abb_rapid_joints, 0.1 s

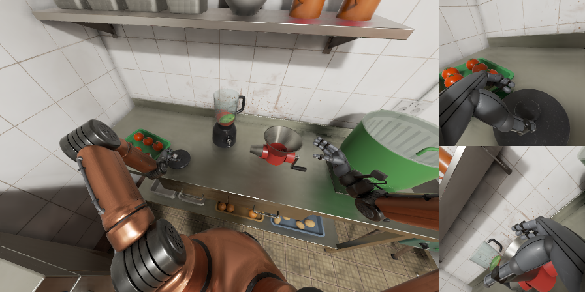R joints 23 27 -5 123 -74 -73 114, 493 -180 1254, 21 97 15, 98 -20 -9, 81, tips 13 -10 103, 18 89 104, 3 90 105, -11 90 102. L joints 55 48 7 115 -16 -49 30, 457 464 954, 61 -22 -76, -46 -88 -11, 66, tips 13 0 104, 20 -80 105, 5 -77 105, -8 -34 56. Torso joints 264. Camera 54 27 1651, 61 23 -75, 35 -94 0
T_ROB_R: MoveAbsJ [23.5,27.5,-4.6,122.7,-74.2,-72.6,113.6], vmax, fine, tool0;
T_ROB_R: g_MoveTo 80.6;
T_ROB_R: Set_thumb [12.5,-10.3,103.3];
T_ROB_R: Set_index [17.8,89.0,104.3];
T_ROB_R: Set_middle [3.3,89.6,105.3];
T_ROB_R: Set_ring [-10.6,89.9,102.2];
T_ROB_L: MoveAbsJ [54.8,47.8,7.5,114.9,-16.4,-49.0,29.7], vmax, fine, tool0;
T_ROB_L: g_MoveTo 66.0;
T_ROB_L: Set_thumb [12.7,0.1,104.4];
T_ROB_L: Set_index [19.8,-79.6,105.3];
T_ROB_L: Set_middle [5.3,-77.4,104.9];
T_ROB_L: Set_ring [-7.9,-34.2,55.7];
Set_torso [264.5];

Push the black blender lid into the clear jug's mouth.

T_ROB_L: MoveAbsJ [53.7,50.9,7.4,112.0,-15.2,-49.2,29.0], vmax, fine, tool0;
T_ROB_L: g_MoveTo 59.0;
T_ROB_L: Set_thumb [12.6,-2.9,104.4];
T_ROB_L: Set_index [19.8,-76.4,105.3];
T_ROB_L: Set_middle [5.3,-75.4,104.9];
T_ROB_L: Set_ring [-7.9,-34.2,55.6];
